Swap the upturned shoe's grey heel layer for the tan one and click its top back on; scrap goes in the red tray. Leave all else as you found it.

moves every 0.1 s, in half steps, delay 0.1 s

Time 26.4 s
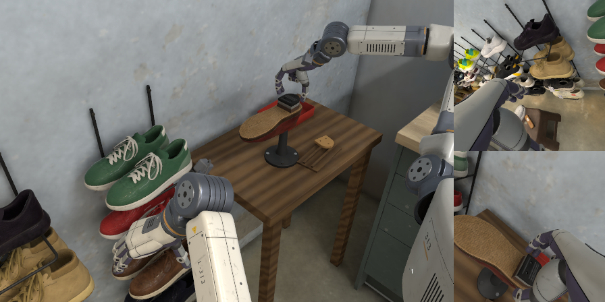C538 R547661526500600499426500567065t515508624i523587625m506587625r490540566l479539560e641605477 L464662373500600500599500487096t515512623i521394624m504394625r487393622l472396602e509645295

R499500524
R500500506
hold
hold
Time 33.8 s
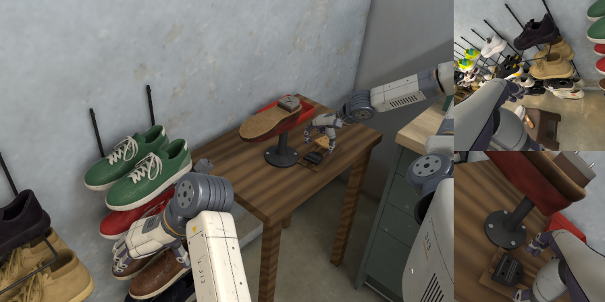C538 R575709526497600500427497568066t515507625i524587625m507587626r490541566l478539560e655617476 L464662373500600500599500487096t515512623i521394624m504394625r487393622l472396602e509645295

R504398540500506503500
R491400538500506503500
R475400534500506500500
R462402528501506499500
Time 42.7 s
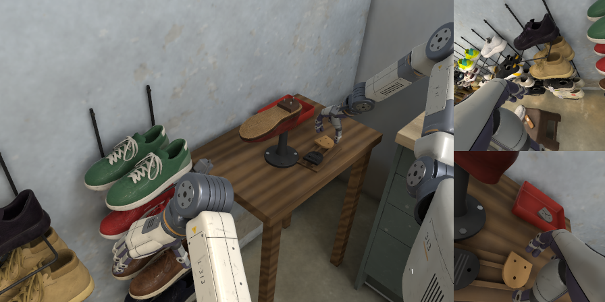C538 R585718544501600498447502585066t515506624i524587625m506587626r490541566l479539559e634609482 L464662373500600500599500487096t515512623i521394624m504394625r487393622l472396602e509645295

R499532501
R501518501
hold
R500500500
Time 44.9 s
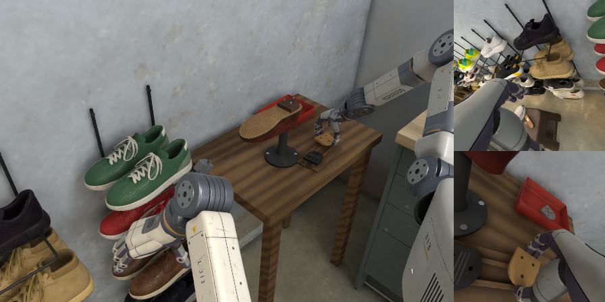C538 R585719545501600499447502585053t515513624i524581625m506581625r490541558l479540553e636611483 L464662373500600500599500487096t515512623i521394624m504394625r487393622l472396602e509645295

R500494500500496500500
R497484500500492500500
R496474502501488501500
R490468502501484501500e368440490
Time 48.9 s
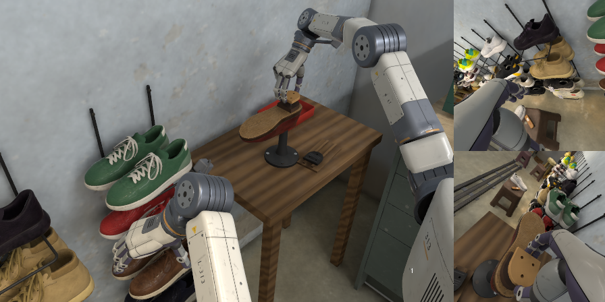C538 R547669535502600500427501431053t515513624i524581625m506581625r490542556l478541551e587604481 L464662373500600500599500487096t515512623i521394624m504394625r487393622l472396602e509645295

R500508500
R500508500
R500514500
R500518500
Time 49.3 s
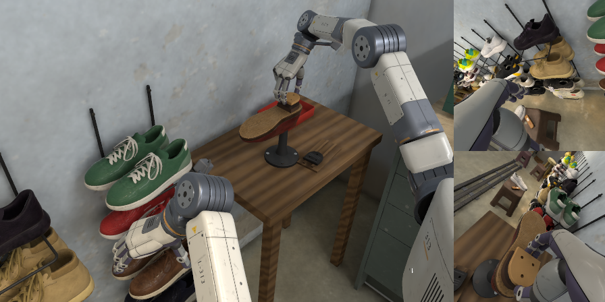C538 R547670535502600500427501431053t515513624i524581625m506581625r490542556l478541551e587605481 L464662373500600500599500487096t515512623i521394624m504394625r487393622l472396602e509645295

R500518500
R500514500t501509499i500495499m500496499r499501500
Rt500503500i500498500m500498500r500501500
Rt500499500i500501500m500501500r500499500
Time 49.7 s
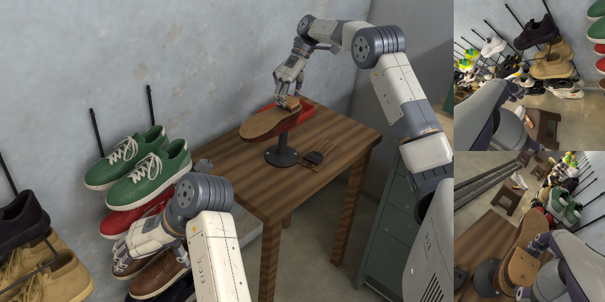C538 R547673535502600500427501431053t515513624i524581625m506581625r490542556l478541551e587605482 L464662373500600500599500487096t515512623i521394624m504394625r487393622l472396602e509645295

Rt500497500i500503500m500503500r500499500
Rt500497500i500504500m500504500
hold
Ri500501500m500501500r500500502l500499502
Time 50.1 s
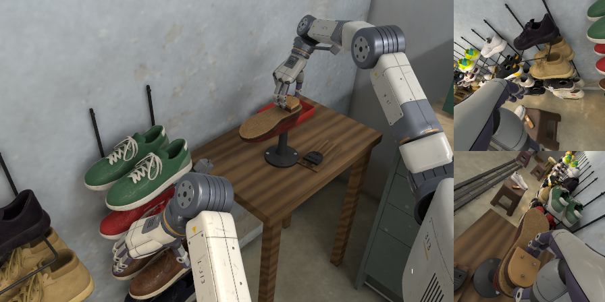C538 R547673535502600500427501431060t515509624i524585625m507585625r490542556l478541551e587605482 L464662373500600500599500487096t515512623i521394624m504394625r487393622l472396602e509645295

Rr500499506l500498505
Rl500499504
hold
Rr500500502l501500502
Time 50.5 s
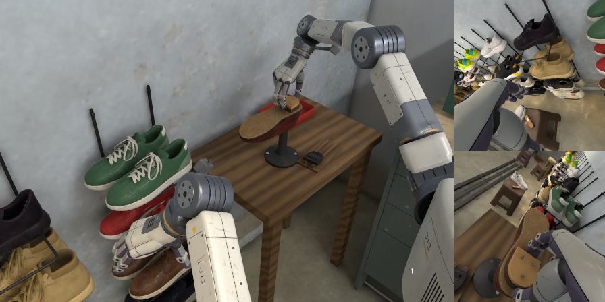C538 R547673535502600500427501431061t515509624i524585625m507585625r490541562l478540555e587605482 L464662373500600500599500487096t515512623i521394624m504394625r487393622l472396602e509645295

Rr500500502
Rr500500502l500500502
Rr500500502l500500502
R500494500t500497500i500502500m500502500r500500502
R500482500l500500502
R503472494500506500500t500498500m500502500
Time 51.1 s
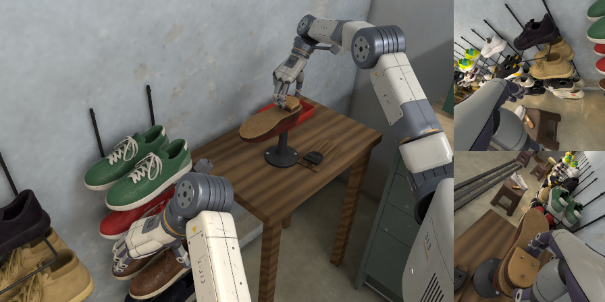C538 R547673535502600500427501431063t515508624i524586625m507586625r490541565l478539558e587605482 L464662373500600500599500487096t515512623i521394624m504394625r487393622l472396602e509645295

R507472487500512500500
R514474477500518500500
R518478467501522501500
R525486457501528501500e540434453
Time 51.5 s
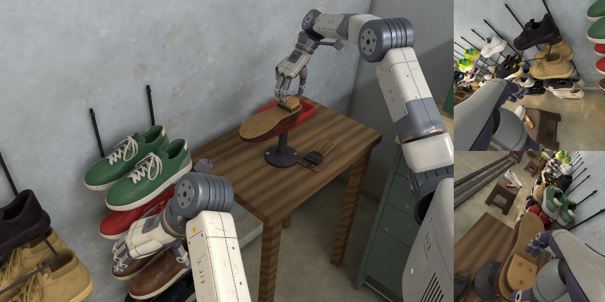C538 R549667531501600500420501440065t515506624i524587625m507587625r490541566l478540559e591596476 L464662373500600500599500487096t515512623i521394624m504394625r487393622l472396602e509645295

R530496446500532500500e561436451
R536508443499534501500e580442455
R541520445500536503500e590454459
R544534454500540503500e590470467
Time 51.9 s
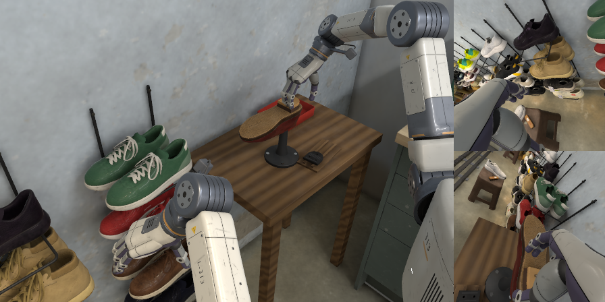C538 R555667521500600500410500457065t515506624i524587625m507587625r490541566l478540559e601587469 L464662373500600500599500487096t515512623i521394624m504394625r487393622l472396602e509645295

R544546462500540500500e587486476
R545554474500540500500e583498488
R544558484500540500500e576508496
R539562491499540501500
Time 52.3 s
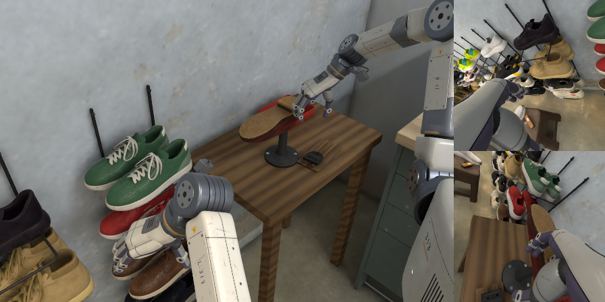C538 R564677514499600500401499484065t515506624i524587625m507587625r490541566l478540559e619583464 L464662373500600500599500487096t515512623i521394624m504394625r487393622l472396602e509645295

R537566496500540500500
R533568501500540500500
R528568505500540500500
R524566509501540501500
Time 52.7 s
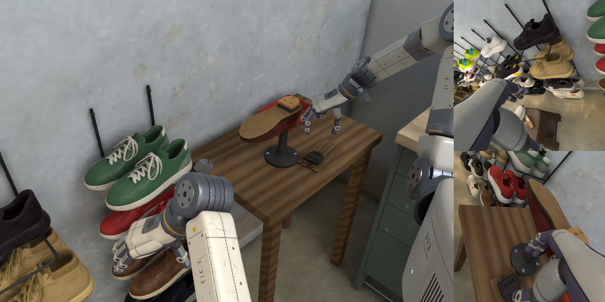C538 R572692514499600500401499516065t515506624i524587625m507587625r490541566l478540559e629587466 L464662373500600500599500487096t515512623i521394624m504394625r487393622l472396602e509645295

R517566514500540500500
R510566518500542500500
R502564521501542499500
R493556524501538499500
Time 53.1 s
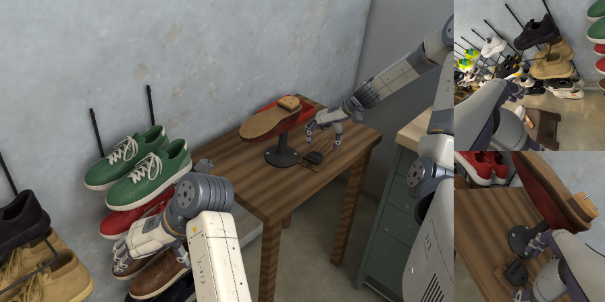C538 R574703517498600500409498540065t515506624i524587625m507587625r490541566l478540559e633592470 L464662373500600500599500487096t515512623i521394624m504394625r487393622l472396602e509645295

R485548527501536499500
R481538526500532500500
R483528517500524500500
R489518509500514500500
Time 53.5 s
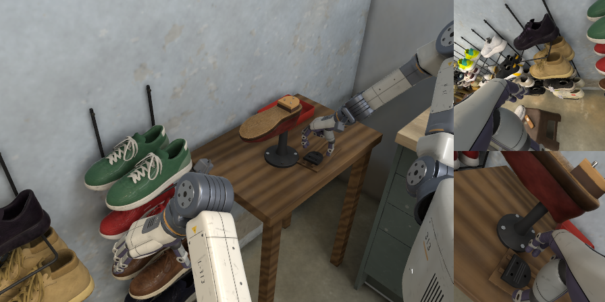C538 R571713522499600500421499561065t515506624i524587625m507587625r490541566l478540559e636602477 L464662373500600500599500487096t515512623i521394624m504394625r487393622l472396602e509645295

hold
hold
hold
R501518501501500499500
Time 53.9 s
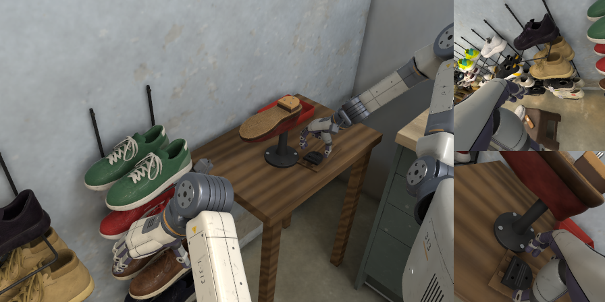C538 R570714522499600500423499564065t515506624i524587625m507587625r490541566l478540559e636605479 L464662373500600500599500487096t515512623i521394624m504394625r487393622l472396602e509645295

R501538501
R501544501
R501532501
R500518500
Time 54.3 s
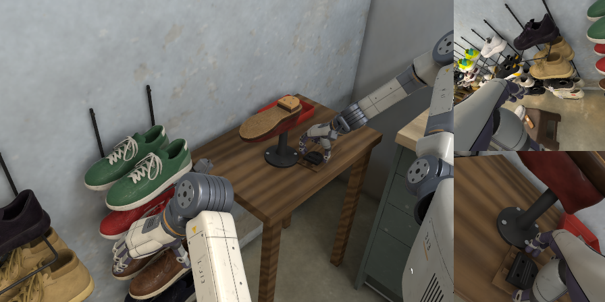C538 R571721523500600501423499564065t515506624i524587625m507587625r490541566l478540559e639612482 L464662373500600500599500487096t515512623i521394624m504394625r487393622l472396602e509645295

hold
hold
Rt500505500i500494500m500495500
hold
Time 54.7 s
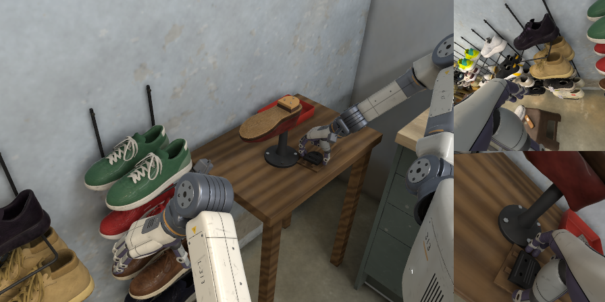C538 R571722522500600501423499564064t515507624i524585625m507586625r490541566l478540559e639613482 L464662373500600500599500487096t515512623i521394624m504394625r487393622l472396602e509645295

Rt500505500i500494500m500495500
Rt500504500i500496500m500495500
Rt500504500
Rt500503500i499498500m500499500
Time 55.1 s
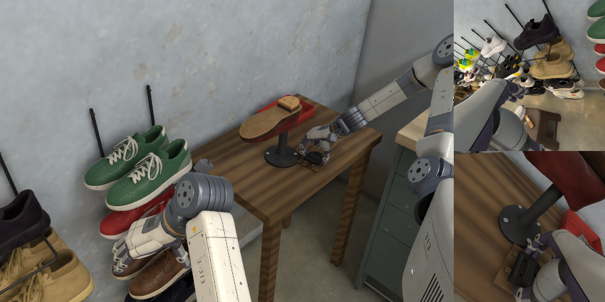C538 R571722522500600501423499564053t515512624i524580625m507580626r490541566l478540559e639613482 L464662373500600500599500487096t515512623i521394624m504394625r487393622l472396602e509645295

Rt501511499i499495500m500496499r500500498l501500498
Rt501519497i499491499m500492498r500500497
Rt502521497i499489499m499490498l501500497
R500494500t502522496i499487498m499488497r500500497
R500490500i499487498r500500497l500500498
R500484500t501520497m500490498l500500498
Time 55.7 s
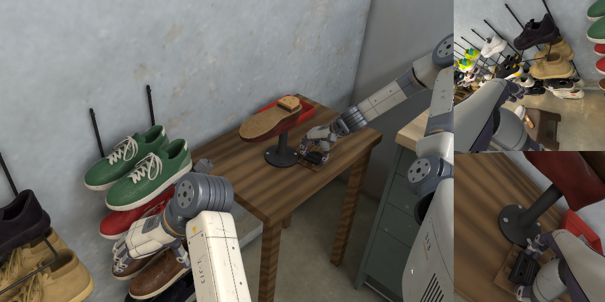C538 R571721522500600501423499564048t515515624i524578625m506578625r490541562l479540556e639612482 L464662373500600500599500487096t515512623i521394624m504394625r487393622l472396602e509645295

R500484500t501517498i499490499m500492499r500500497l500501498
R500488500t501515498i500492499m500493499l501501498
Rt501513499i500493500m500494499r500501497l500501498
Rt500510499i500495500m500496499l500501498
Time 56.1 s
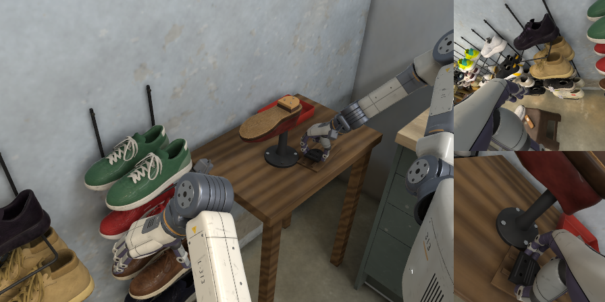C538 R571719522500600501423499564049t515514624i524578625m506578625r490541559l479541554e638610481 L464662373500600500599500487096t515512623i521394624m504394625r487393622l472396602e509645295

Rt500508499m500497499
Rt500507499i499496499r499501499
Rt500506499m500497499r499501500
Rt501510499m500496499l500500501e511508500
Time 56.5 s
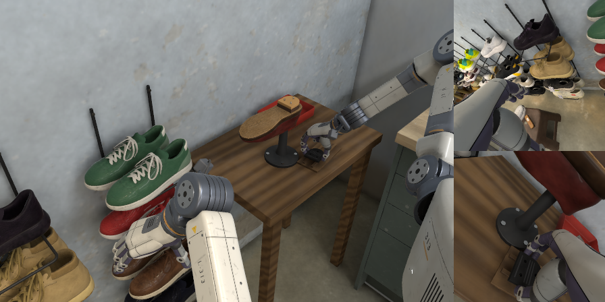C538 R571719522500600501423499564050t514513624i524578625m506578625r490542557l479541552e638610481 L464662373500600500599500487096t515512623i521394624m504394625r487393622l472396602e509645295

Rt501515498i500493499m500494499
Rt502522497i499490499m500491498l501500500e523516500
Rt502523497i499489499m500490498r500501499l500500499
Rt502521497e525522499
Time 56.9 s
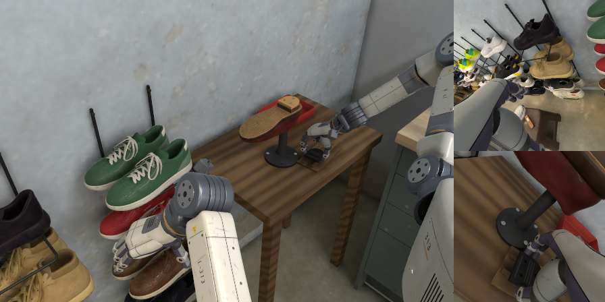C538 R571719522499600501423499564049t515514624i524578625m506578625r490542558l478542553e641612481 L464662373500600500599500487096t515512623i521394624m504394625r487393622l472396602e509645295

Rt501517498i499490499m500492499l500500499e527524498
Rt501513499i500492499m500494499r500500499e530526498
Rt500509499i500494499m500495499e530526498
Rt500508499i500496499m500496499e532534498
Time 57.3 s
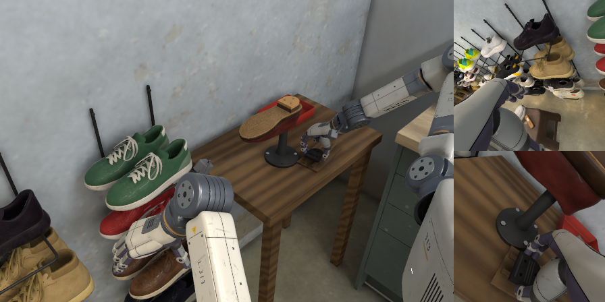C538 R571719522499600501423499564049t515514624i524578626m507578625r490543557l478542552e645616481 L464662373500600500599500487096t515512623i521394624m504394625r487393622l472396602e509645295

Rt501506499m499497499r500500501e530536498
Ri499497500m499498500r500500502l501499501e531536497
R500498500t501511499i499495500m500496499e532540495
Rt501517498i499492499m500493498e534544494
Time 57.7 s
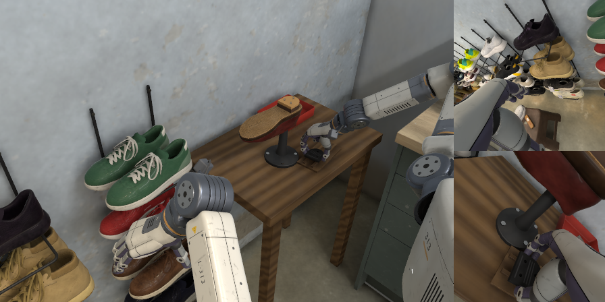C538 R571719522500600501423499564051t515513624i524578625m506578626r490542558l478541552e653625480 L464662373500600500599500487096t515512623i521394624m504394625r487393622l472396602e509645295

Rt501521497i499489498m500491497r500500499l500501500e531546494
Rt501520497m500491498l500501499e528550494
Rt501518498i499491499m500493499r500501498e525552494
R504484496501500501500t502517498i499492499e527534487
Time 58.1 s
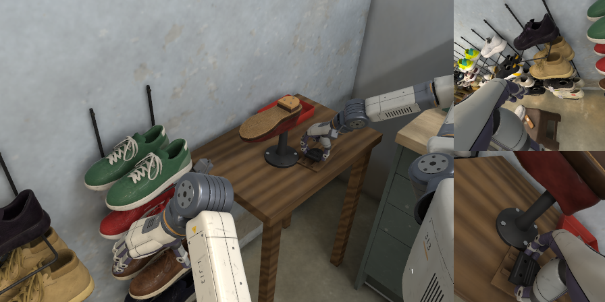C538 R571719522500600501423499564049t514514624i524577625m506577625r490542557l478541552e659635479 L464662373500600500599500487096t515512623i521394624m504394625r487393622l472396602e509645295

R508456489501502501500t502515498i500493499m500494499e529508478
R512426481501504501500t501512499i500494499m500495499
R511402480501504501500t501510499m500496499
R507390479501506501500t501509499i499495499
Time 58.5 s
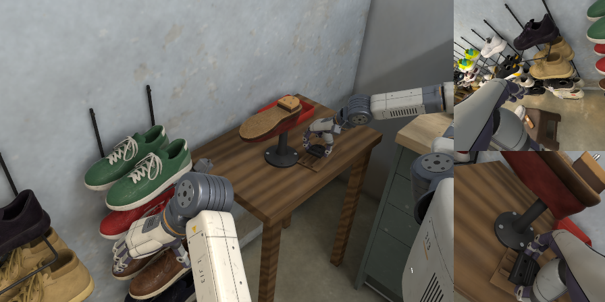C538 R572711521499600501424498565049t515514624i524578625m507578625r490543556l478542551e664635475 L464662373500600500599500487096t515512623i521394624m504394625r487393622l472396602e509645295

R501386482500506503500t501509499e523476470
R491388486500504503500t501511499e512484481
R483388495501504501500t501514499i499493500m499494499e503486494
R472392503500506500500t501516498
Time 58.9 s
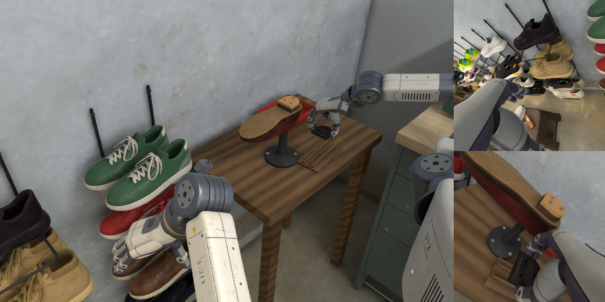C538 R572686517497600503427496568050t515513624i524578625m507578625r490543556l478542551e668629469 L464662373500600500599500487096t515512623i521394624m504394625r487393622l472396602e509645295

R461396515499506501500i500492499m500493499
R443412531499506501500t501515498
R429434545499506499500t501513499i500493499m500494499
R419466555499506499500t501511499m500495499
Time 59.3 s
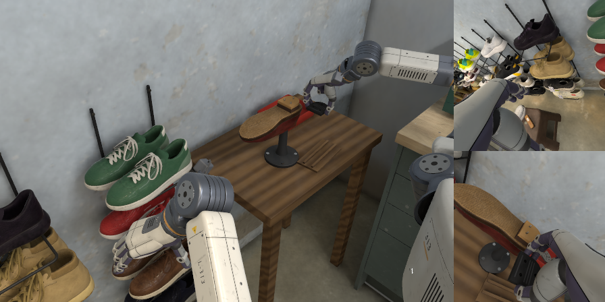C538 R563666521497600503430496571049t515514624i524578625m507578626r490543556l478542551e658626477 L464662373500600500599500487096t515512623i521394624m504394625r487393622l472396602e509645295

R419498561497504497500t501509499i499495500m500496499
R435518551499504499500
R457524536499504499500t500509499
R479518519
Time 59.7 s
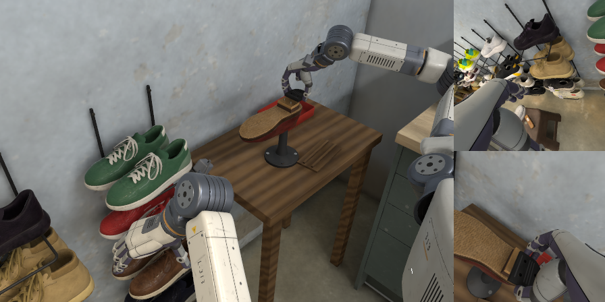C538 R549665531499600500432499573050t515513624i524578626m507578626r490543556l478542551e645629486 L463662373500600500599500487096t515512623i521394624m504394625r487393622l472396602e509645295

R492508509t501511499
R499502501t501513499i499493499m499494499
Rt501515499i499492499
Rt501516498m500493498
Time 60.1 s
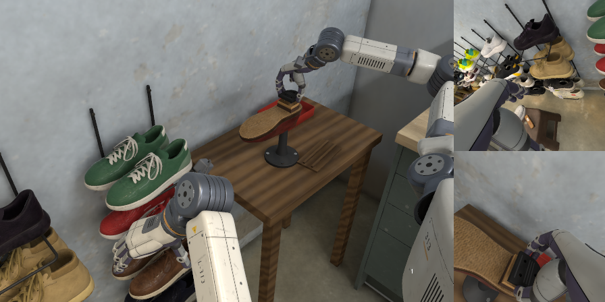C538 R547667533499600500433499574051t515513624i524578626m506579626r490543556l478542551e642630488 L464662373500600500599500487096t515512623i521394624m504394625r487393622l472396602e509645295

Rt501517498
R500502500501502501500
R500506500
R500508500i499491499
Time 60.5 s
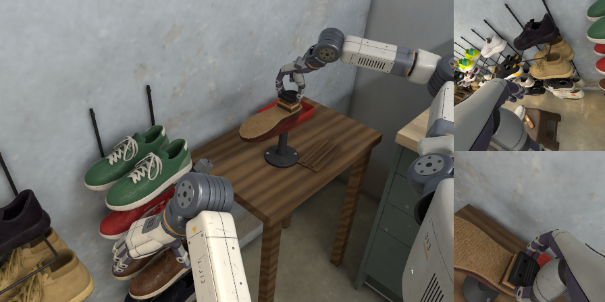C538 R547668533498600501433498574051t515513625i524578626m507578625r490543556l478542551e642630488 L464662373500600500599500487096t515512623i521394624m504394625r487393622l472396602e509645295

R501508501t501518498m499492499
R500508500t501519497
R500508500t501518497
R500508500
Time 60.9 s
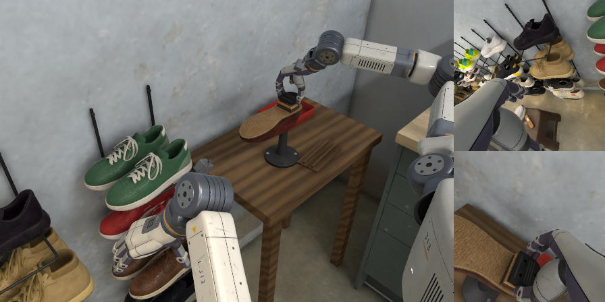C538 R547669533498600501433498574051t514513625i524578626m506579626r490543556l478542551e642630487 L464662373500600500599500487096t515512623i521394624m504394625r487393622l472396602e509645295

R500506500t501512499i500493499m500494499
Rt500503500i500498500m500498500
Rt500499500i500501500m500501500
R500502500t500497500i500504500m500504500
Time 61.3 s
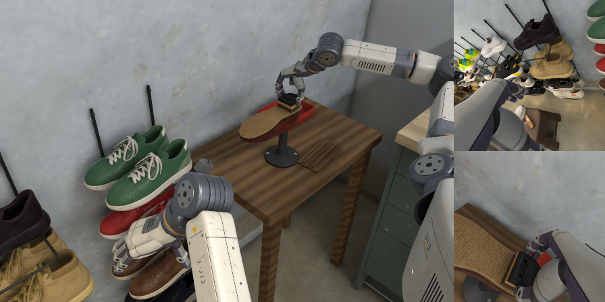C538 R547670533498600501433498574052t514512624i524579626m506579626r490543556l478542551e642630487 L464662373500600500599500487096t515512623i521394624m504394625r487393622l472396602e509645295

Rt500495500i500506500m500506500r500500501
Rt500495500i500507500m500506500r500500503l500499504
Rt501498500i500504500r500498505l500499503
Rm500501499r500496505l501498506
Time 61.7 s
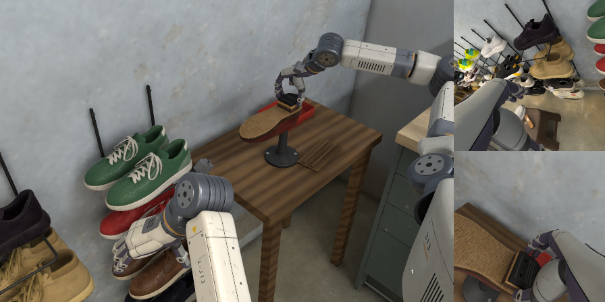C538 R547671533498600501433498574064t514507624i524586626m506585626r490543558l478541553e642630487 L464662373500600500599500487096t515512623i521394624m504394625r487393622l472396602e509645295

Rr500498505
Rt500501500r500499505l500500503
Rr500500502l500500502
Rr500500502
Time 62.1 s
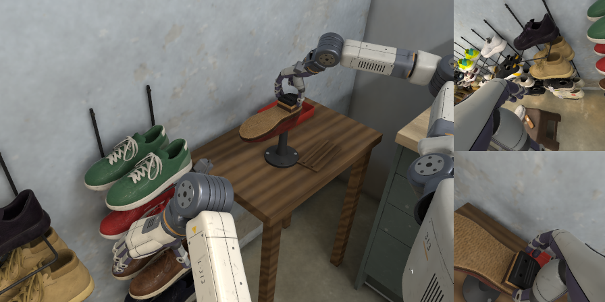C538 R547671533498600501433498574063t515508624i524586626m506586625r490540565l478539559e642630487 L464662373500600500599500487096t515512623i521394624m504394625r487393622l472396602e509645295

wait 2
R500492497
R500480497500496497500
R496474502
R490480510
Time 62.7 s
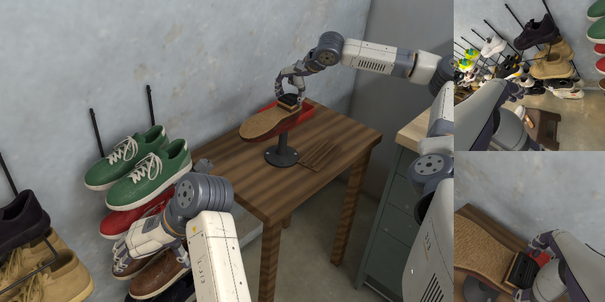C538 R547668533499600501432498573063t515508624i524586626m506586625r490540566l479539559e642630488 L464662373500600500599500487096t515512623i521394624m504394625r487393622l472396602e509645295

R481488523
R472496535
R474504536
R479510527
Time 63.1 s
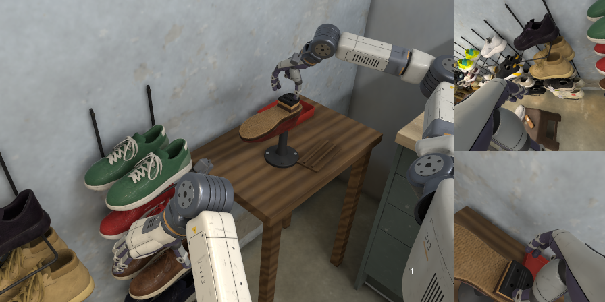C538 R543666538499600501432499573063t515508624i524586626m506586625r490540566l479539559e635633491 L464662373500600500599500487096t515512623i521394624m504394625r487393622l472396602e509645295

R489516514
R496522504
R500528503
R499540501
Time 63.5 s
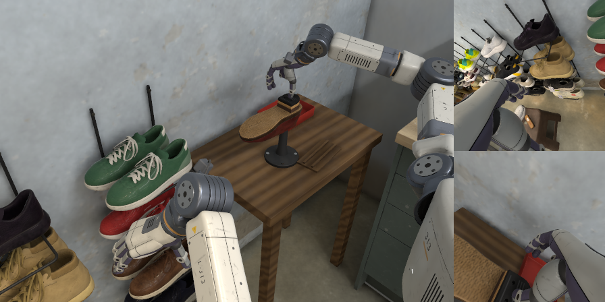C538 R540668540499600501432498573064t515507624i524586626m506586625r490540566l479539559e634634492 L464662372500600500599500487096t515512623i521394624m504394625r487393622l472396602e509645295

R497546503
R497550503
R497552506
hold
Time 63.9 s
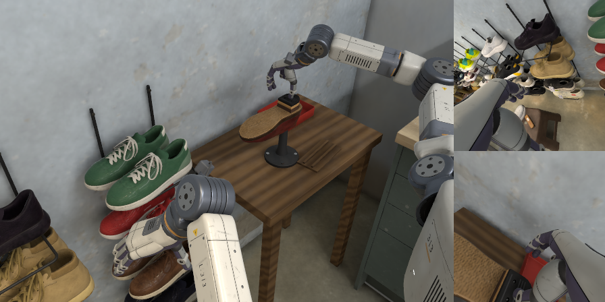C538 R541668540499600500432499573062t514509624i524586626m506586625r490540566l479539559e633634492 L464662371500600501599500487096t515512623i521394624m504394625r487393622l472396602e509645295

R496542507
R496526507t501498502
R496510507
R496496504t501497501
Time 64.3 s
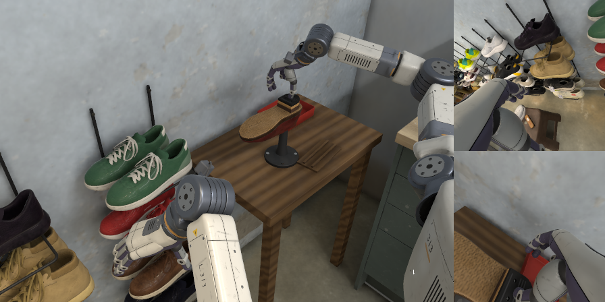C538 R541668540500600499432501573062t515509624i524586626m506586625r490540566l479539559e633635492 L464662372500600500599500487096t515512623i521394624m504394625r487393622l472396602e509645295

R503490497t501498501
R511486486
R522488471t500501499
R530494463
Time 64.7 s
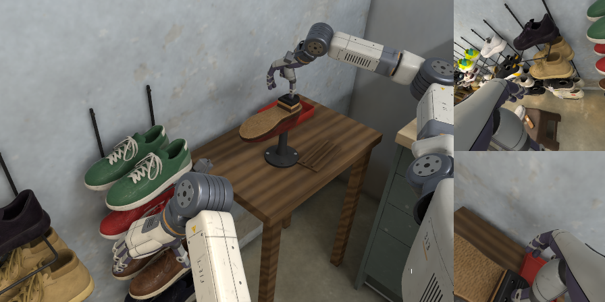C538 R541667540500600500432500573065t516506625i524586626m506586625r490540566l479539559e634634491 L464662373500600500599500487096t515512623i521394624m504394625r487393622l472396602e509645295

R526506467t499501499
R518516478
R508524489
R503524494
